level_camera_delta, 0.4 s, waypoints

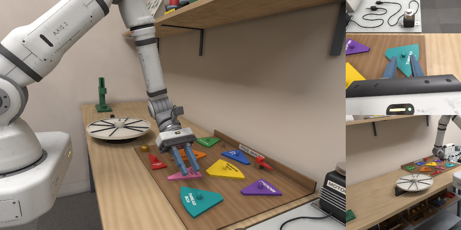R 58 295 519, 42 62 -66, -84 0 -54, 30. Camera 374, 1 26 97, 100 -3 0

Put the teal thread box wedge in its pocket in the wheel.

R508502490500503499500
